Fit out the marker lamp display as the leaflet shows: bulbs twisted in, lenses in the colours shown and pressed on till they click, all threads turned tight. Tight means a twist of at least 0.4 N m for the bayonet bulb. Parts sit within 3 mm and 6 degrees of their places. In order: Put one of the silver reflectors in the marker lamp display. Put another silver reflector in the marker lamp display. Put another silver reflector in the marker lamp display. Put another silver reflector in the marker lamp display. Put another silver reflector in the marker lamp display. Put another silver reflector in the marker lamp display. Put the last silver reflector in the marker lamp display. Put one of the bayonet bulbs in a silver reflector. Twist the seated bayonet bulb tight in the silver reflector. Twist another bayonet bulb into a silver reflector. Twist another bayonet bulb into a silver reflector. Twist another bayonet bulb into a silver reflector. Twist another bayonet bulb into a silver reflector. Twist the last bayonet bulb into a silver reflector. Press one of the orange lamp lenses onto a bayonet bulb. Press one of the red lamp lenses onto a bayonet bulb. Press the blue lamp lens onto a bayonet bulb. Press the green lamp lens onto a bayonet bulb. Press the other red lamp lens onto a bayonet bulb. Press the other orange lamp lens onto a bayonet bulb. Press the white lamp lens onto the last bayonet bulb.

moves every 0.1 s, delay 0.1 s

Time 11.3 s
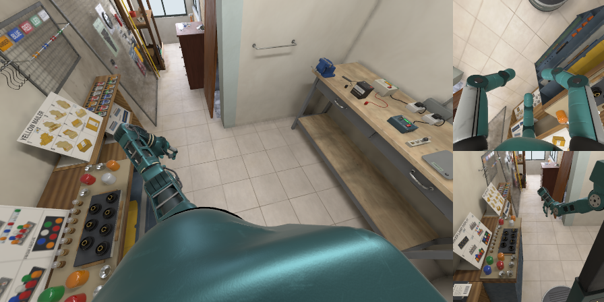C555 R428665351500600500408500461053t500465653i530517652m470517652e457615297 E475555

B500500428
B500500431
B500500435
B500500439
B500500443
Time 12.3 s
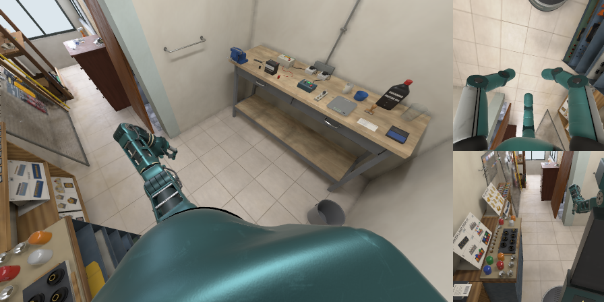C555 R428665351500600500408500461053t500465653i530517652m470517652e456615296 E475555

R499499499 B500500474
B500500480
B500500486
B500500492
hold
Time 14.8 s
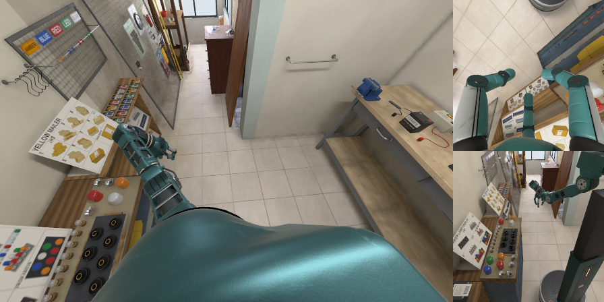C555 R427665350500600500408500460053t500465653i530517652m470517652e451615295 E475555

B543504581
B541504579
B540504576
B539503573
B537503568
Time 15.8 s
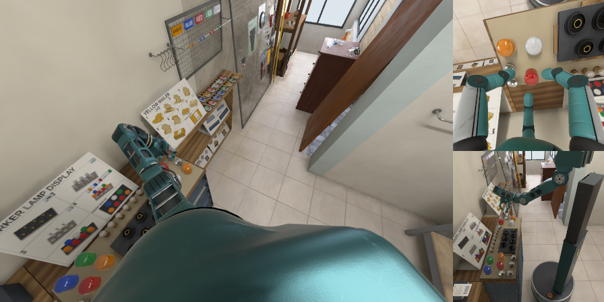C555 R427665350501600500408501460053t500465653i530517652m470517652e453615295 E475555

B520502538
R501500500 B516502530
B513501524
B509501517
R502499500 B505501511
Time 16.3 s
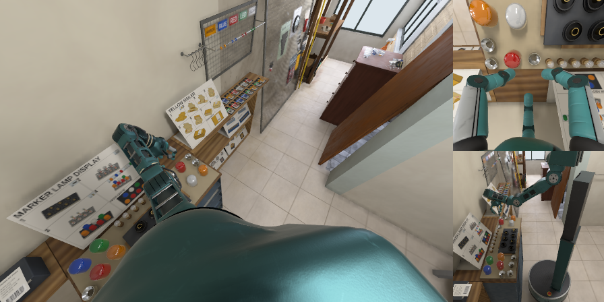C555 R427665350501600500408501460053t500465653i530517652m470517652e455615295 E475555

hold
hold
hold
hold
hold
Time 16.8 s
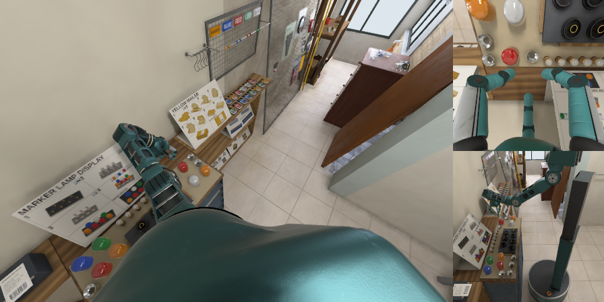C555 R427664351500600500408500460053t500465653i530517652m470517652e455615295 E475555

hold
hold
hold
B500500500
E509500
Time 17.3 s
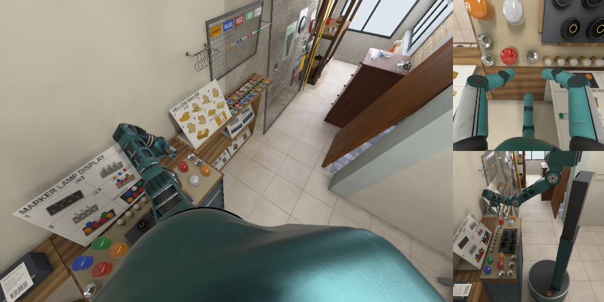C555 R427665351500600500408500460053t500465653i530517652m470517652e455615295 E475555

E533500
E566500
E599500
E622500
E631500
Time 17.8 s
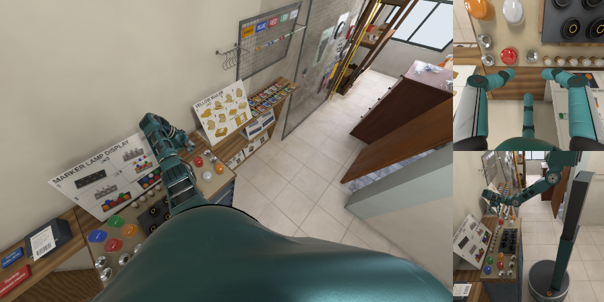C555 R464665368500600500401500488053t500465653i530517652m470517652e475615307 E492555

E624500
E602500
E567500
hold
hold
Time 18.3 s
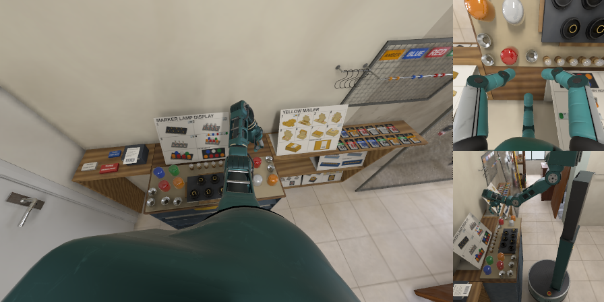C555 R542665369500600500409500542053t500465653i530517652m470517652e518615312 E524555

hold
hold
hold
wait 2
R500503500
R500509500e500509500
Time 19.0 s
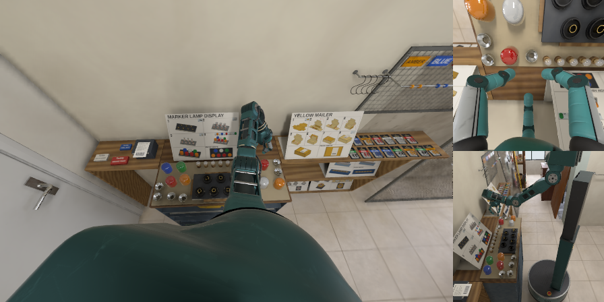C555 R546665368500600500411500545053t500465653i530517652m470517652e521615312 E525555

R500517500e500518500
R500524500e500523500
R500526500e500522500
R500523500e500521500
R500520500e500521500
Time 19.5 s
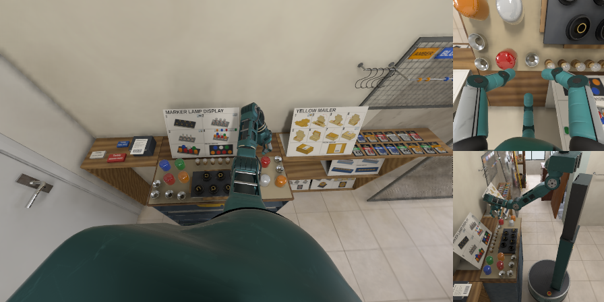C555 R546666368500600500411501545053t500465653i530517652m470517652e521616311 E525555

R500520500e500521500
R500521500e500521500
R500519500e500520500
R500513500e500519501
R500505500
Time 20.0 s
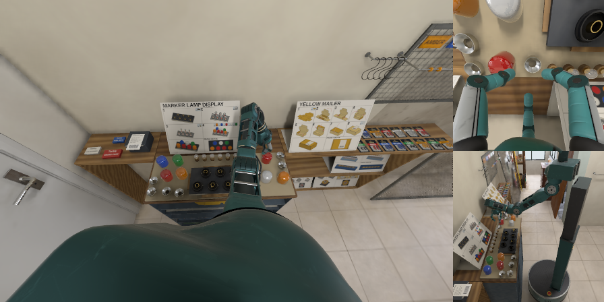C555 R546665368500600500411500545053t500465653i530517652m470517652e521615311 E525555

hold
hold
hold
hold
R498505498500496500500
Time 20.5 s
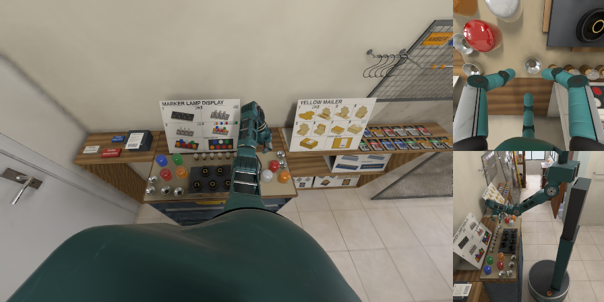C555 R546665368500600500411500545053t500465653i530517652m470517652e521615312 E525555

R495512496500492500500
R493526495500491500500
R494537496500492500500
R496535497
R499524499501498500500t500504499i498499500m502499500
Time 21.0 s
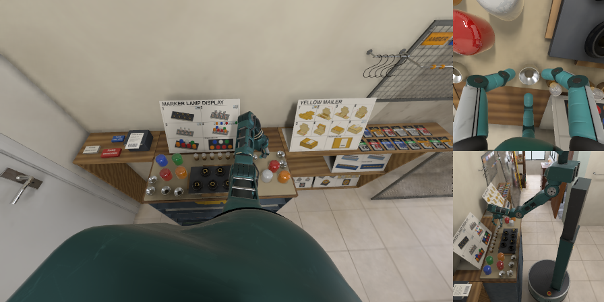C555 R543678366500600500406500533053t500465653i530517652m470518652e519621307 E525555

R500513500t500509499i494496500m506496500
R501505500t500512500i490494501m510494501
Rt500507500i491495500m509495500
R500500500t500503499i496498498m504497498
Rt500507496i490494494m510494494
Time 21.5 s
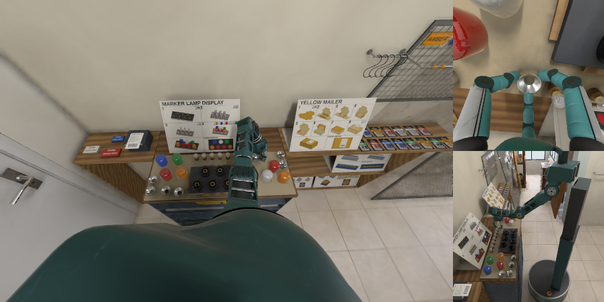C555 R543682366500600501405500532039t500473653i525514653m475514653e519622307 E525555

Rt500513494i484491491m517490491
R500498500i483490492
R499489499500498500500m516491493
R495480496500495500500
R487474489500489500500
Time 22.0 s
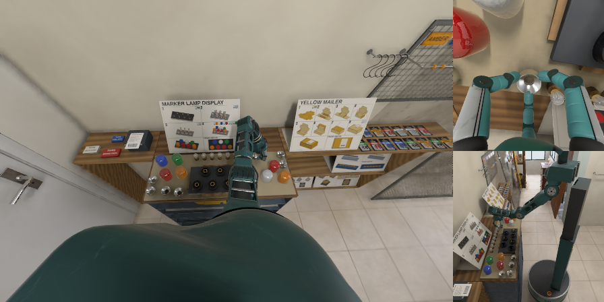C555 R542677366500600501404500529037t500474652i524514651m476514651e518623305 E525555

R478474481499485500500
R471481476499482500500
R467489473500481500500
R466496472500480501500
R468499474499481501500
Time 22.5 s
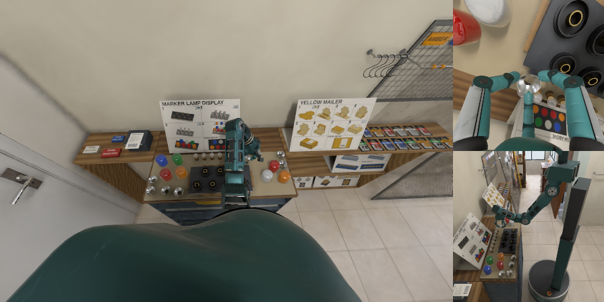C555 R528668353500600501400500497037t500474652i524514651m476514651e511635291 E525555

R471501476499482500500
R474503479499484500500
R483507486500489500500
R491509493500495501500
R497507498499498501500
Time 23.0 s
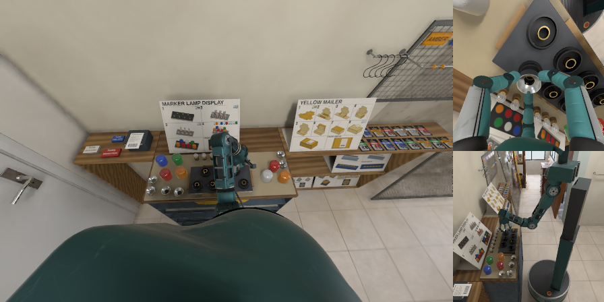C555 R517671344500600501404500473037t500474652i524514651m476514651e507641280 E525555

hold
R500501500500500500500
R500500500
hold
R500500500500501500500
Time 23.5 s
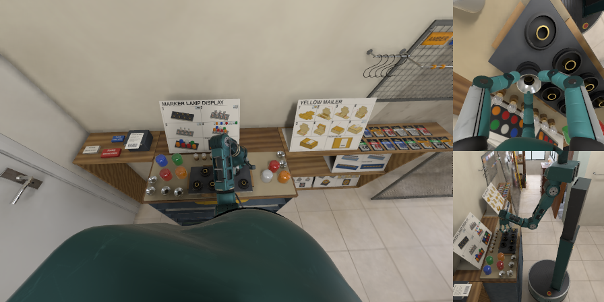C555 R516671344500600500404500473037t500474652i524514651m476514651e507641280 E525555

R501502500500502500500
R501504501
R500505500i485490493
R500505500
R500505500
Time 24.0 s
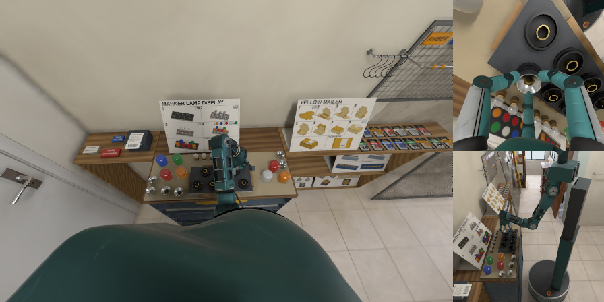C555 R516673344500600500403500474037t500474652i524514651m476514651e507641279 E525555

R500505500
R500505499
R500504500
R500502500t500509496i488492495m511493495
R500501500t500503499i496497499m504498499
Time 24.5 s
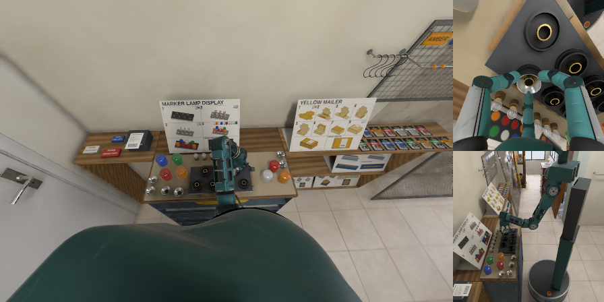C555 R516676344500600500403500474037t500474652i524514651m476514651e507641278 E525555

R500501500t500499500i501500500m499500500
Rt500499500i501501500
Rt500498500i501501500m498501500
Rt500498500i502501500m498501500
Rt500494500i504502500m496502500
hold
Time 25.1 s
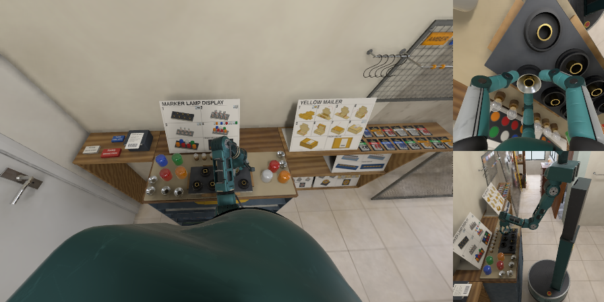C555 R516676344500600500403500474043t500471652i527515652m474515652e507641278 E525555

R500498500t500495500
R501490500m498501500
R504482501t500499500m500500501
R519480503500503500500t500504499i495497499m505497499
R535482506500506500500t500501501i499500501m501500501
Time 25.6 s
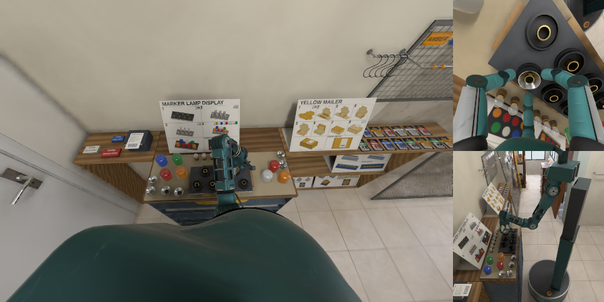C555 R518671344500600500403500475052t500466652i530517652m471517652e508640281 E525555

R546489508500508500500t500503500i496497499m504497499
R551496509500508500500t500499501i502501501m498501501
R552499509500507500500
R552499509500507499500
R552500509500507499500
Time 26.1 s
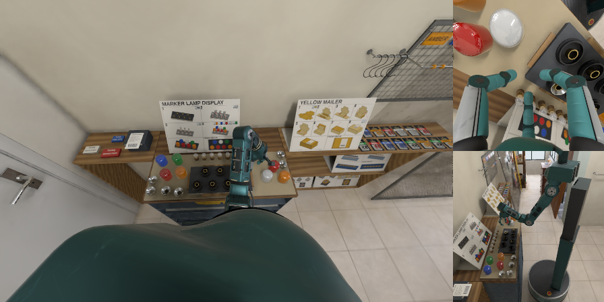C555 R543667349499600500401499488048t500467652i528516652m472516653e518636288 E525555

R552500509500506499500
R552500509500506499500
R551500509501505499500
R547500508501504500500
R541500507501503500500
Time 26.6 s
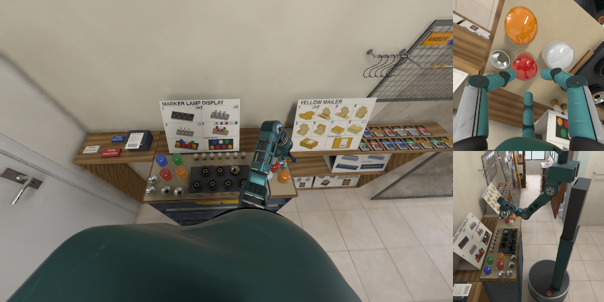C555 R571667354500600500400500499049t500467652i529517653m472516653e532628296 E525555

R530502506501502499500
R518503504
R508502502500501499500
R502501500
hold
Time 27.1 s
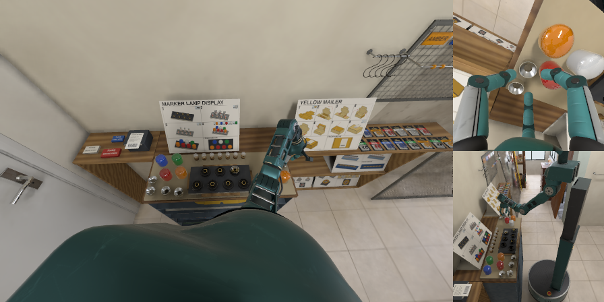C555 R583668356500600500400500502049t500467652i529517653m472516653e537624299 E525555

hold
R500508500500502500500
R501517500500503500500
R501523499500503500500
R500525499500503500500
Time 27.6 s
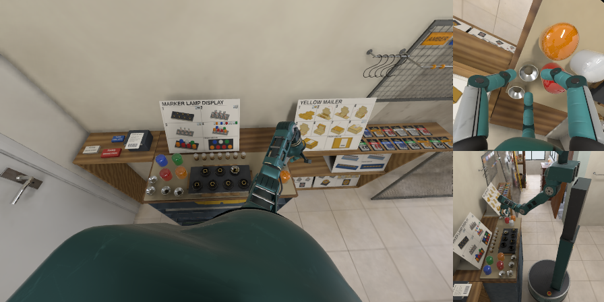C555 R583674356500600500400500506049t500467652i529517653m472516653e537624298 E525555

R500521499
R500515500t500503500i497498500m503498500
R500509500t500508500i492496500m505497500
Rt500510500i491495500
R500501500t500505500i495497500m505497500
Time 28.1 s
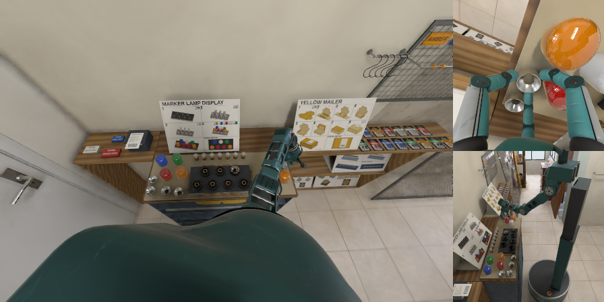C555 R583682356500600500400500507040t500473653i524514653m475515653e537624298 E525555

Rt500502499i497498499m504498499
Rt500507496i490494495m511494495
Rt500513494i483490491m517490491
R500499500t500515494i481489491m519489491
R500490500i482490491
R500479500i483490492
R500467500
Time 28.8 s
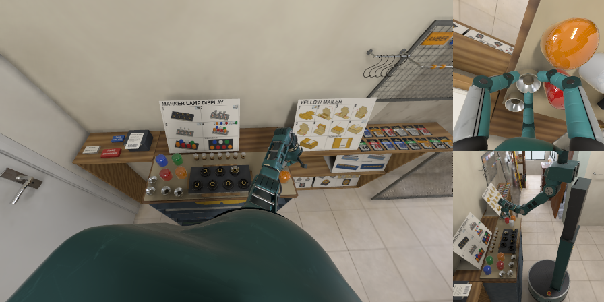C555 R583679356500600500400500507036t500474652i522513652m476514652e537624298 E525555

R497460499
R483466491500498500500
R467479483500495500500
R457491477500494500500
R454497476499493500500
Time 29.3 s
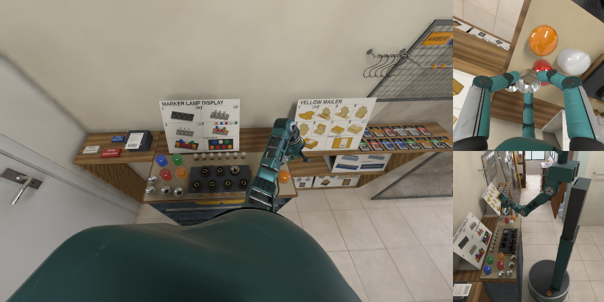C555 R574663351501600501400501503036t500474652i522513652m476514652e530631293 E525555

R453501475499492500500
R453502476499492501500
R453502476499492501500
R453501476499491501500
R453503475499490501500
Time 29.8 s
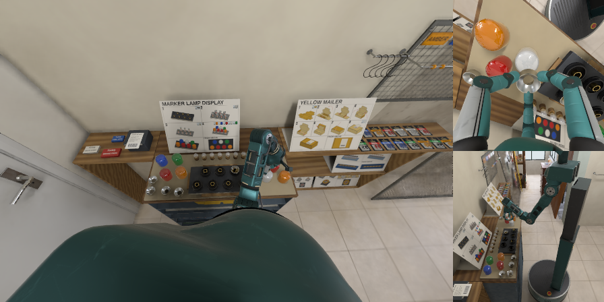C555 R549663338501600501401501489036t500474652i522513652m476514652e518641279 E525555

R454506476499489501500
R460512479499489500500
R468517483500491500500
R480518489500494501500
R490515495
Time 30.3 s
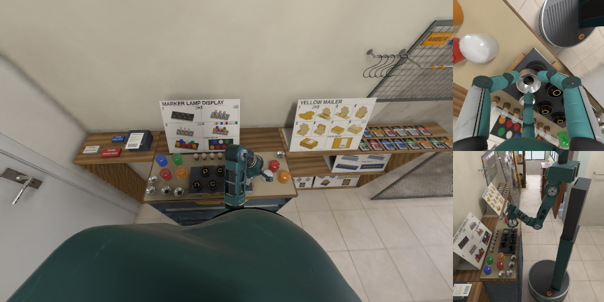C555 R529668327501600501404501471036t500474652i523513652m476514652e511646265 E525555

R496509499
hold
R500500500m517489492
Rm517489492
Rm517489492
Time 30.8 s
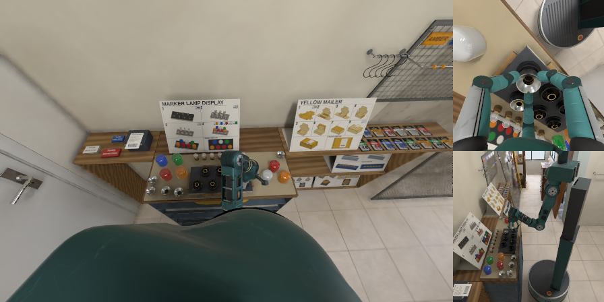C555 R527672326500600500405500470036t500474652i522513652m476514652e511646263 E525555

Rm517489492
R501501500500501500500m517488492
R501503500m517488492
R500505500m517488492
R500506500m517488492
R500506500m517488492
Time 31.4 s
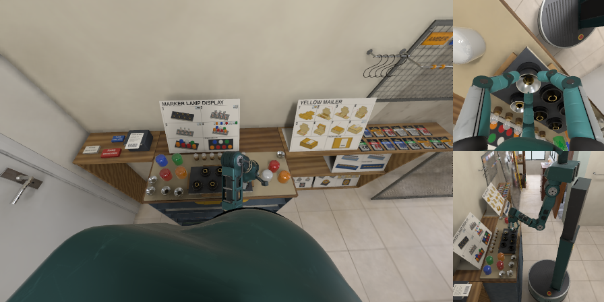C555 R527673326500600501404500471036t500473652i522513652m476514652e511646263 E525555

R500507500i484490492m517488492
R500500500i484490493m517488492
Ri484490493m516488492
Ri484490493m517488492
Ri484490492m516488492
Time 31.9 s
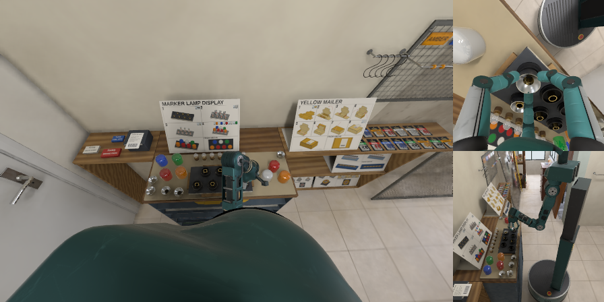C555 R527673326500600500404500471036t500473652i522513652m476514652e511646263 E525555

Ri484489492m516488492
Ri484489492m516488492
R499501500i484490492m516488492
R498501499i484489492m516488492
R498502499i484489493m516488492
Ri484489493m516488492
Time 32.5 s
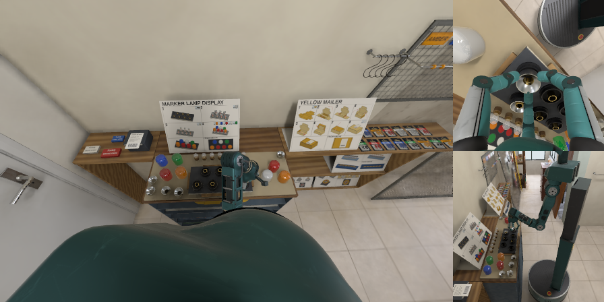C555 R526673326500600500404500471036t500473652i522513652m476514652e510646262 E525555

R500502500t500515494i484489493m516488492
R501504500i484489492m516488492
R501505500i484489492m516488492
R500504500i484489492m516487492
R500504500i484489492m516487492
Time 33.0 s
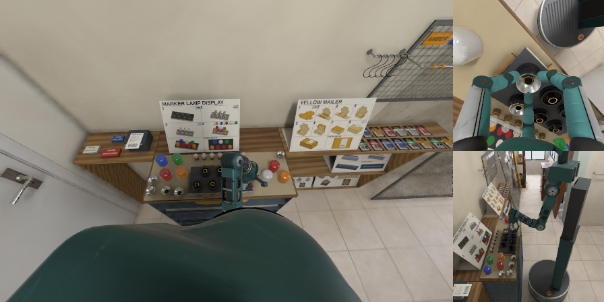C555 R527675326500600500404500471036t500474652i522513652m476514652e511647262 E525555

R500503500i484489492m516487492
R500502500t500508497i491494496m509493496
R500502500t500501500i499499500m501499500
Rt500499500i501500500m499500500
Rt500498500i501501500m499501500
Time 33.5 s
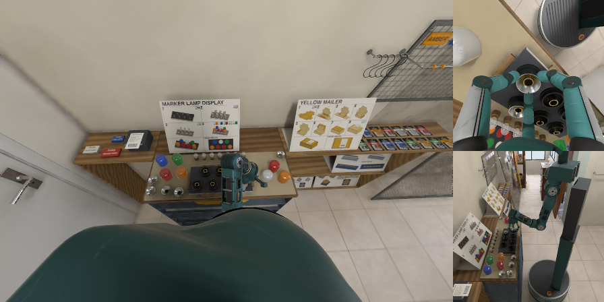C555 R527676326500600500404500471038t500472652i523513652m475514652e511647261 E525555

Rt500498500i502501500m499501500
Rt500498500i502501500m498501500
Rt500495500i506504500m495503500
Rt500495500m495503500
R502495501m497502500
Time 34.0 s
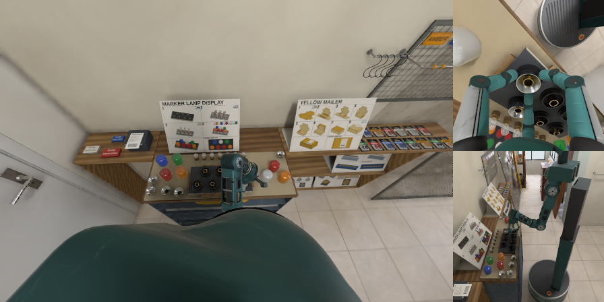C555 R527676326500600500404500471050t500467653i529517652m471517652e511647261 E525555

R504485503
R512479510500502500500t500499500
R525480521500505500500
R536486529499506500500
R542492534500506500500
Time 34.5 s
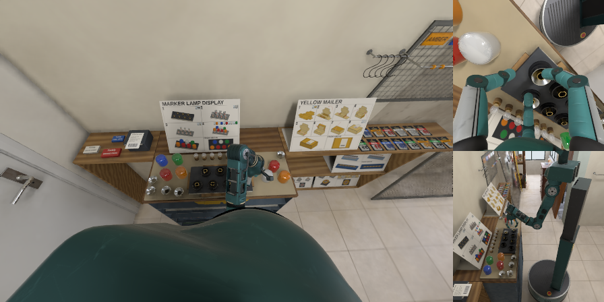C555 R537668334500600500403500476053t500465653i531518652m470517653e514643274 E525555

R543497535500506500500
R544499535500505499500
R543500535501504499500
R543500535501504499500
R543500535501503499500
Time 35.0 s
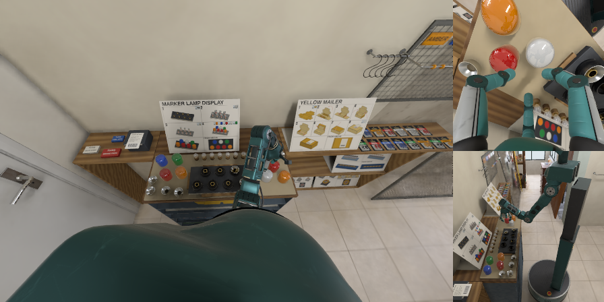C555 R560667353500600499401500485054t500465653i531518652m470517653e525633292 E525555

R543500535501502500500
R541500534501502500500
R539500532501502499500
R531501526
R520503518
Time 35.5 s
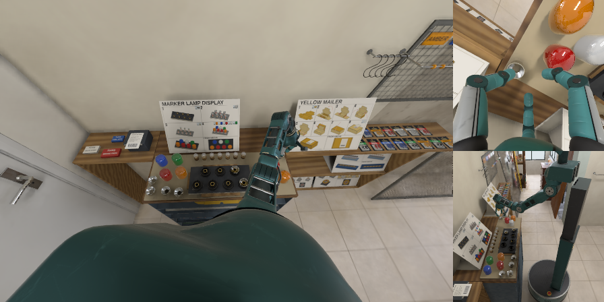C555 R580667370499600499401499488054t500465653i531518652m470517653e538614308 E525555

R511504510
hold
hold
hold
hold
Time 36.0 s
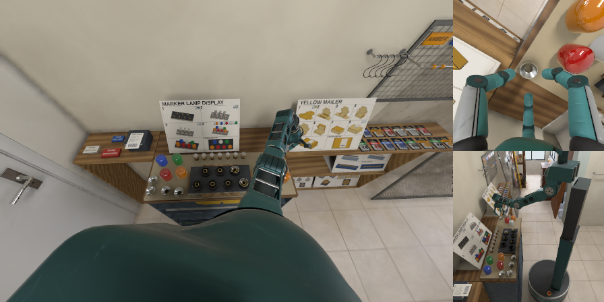C555 R584668372500600500401500488054t500465653i531518652m470517653e540610310 E525555

R500508500
R500517500500501500500
R500523500
R500525501
R500521501
